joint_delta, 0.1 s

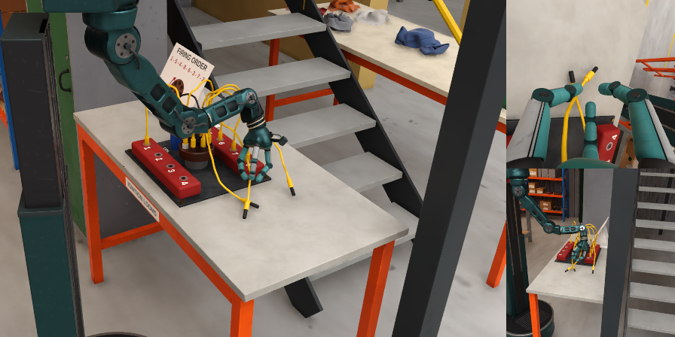R joints -34 31 65 -30 -85 -170, 485 149 965, -22 -53 -82, -93 -14 34, 30, tips 0 -23 153, 20 12 152, -20 12 153. Torso joints 826. Base. Camera 99 -1481 1952, 20 84 -50, 98 -20 6

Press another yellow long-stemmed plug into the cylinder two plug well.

R507482503500517502501t500499500i500500500m500500500 B500500500
